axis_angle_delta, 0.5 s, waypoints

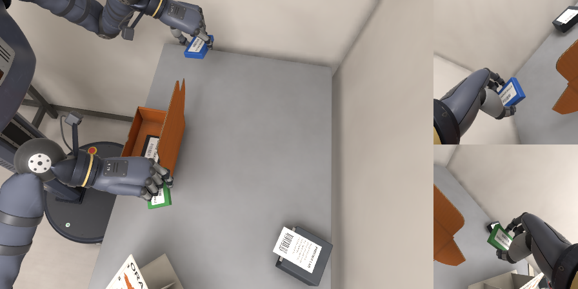R 487 -181 1123, 37 -9 -93, 91 23 34, 29, tips 14 16 124, 15 75 125, 6 45 62, -10 43 56, -22 42 51. L 512 233 1103, 31 18 -93, -94 20 -28, 33, tips 15 -13 124, 15 -78 125, 6 -45 63, -10 -43 56, -22 -42 51. Base. Camera 621 -344 1732, -3 41 -91, 99 13 2

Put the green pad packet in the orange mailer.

right position: 0.1 0.0 -0.1; rotation: -0.34 0.87 0.34 0.3; gripper: 1.4; thumb: 0.2 2.2 -0.4; index: 0.3 -2.2 -0.5; middle: 0.0 0.0 0.0; ring: 0.0 -0.1 0.0; little: 0.1 -0.1 0.0
left position: 0.2 0.0 -0.1; rotation: 0.12 0.55 -0.82 0.3; gripper: 1.9; thumb: 0.2 -2.3 -0.4; index: 0.2 2.2 -0.4; middle: 0.0 0.0 0.0; ring: 0.0 0.0 0.0; little: 0.1 0.1 0.1
base: -9.5 0.2 -2.7
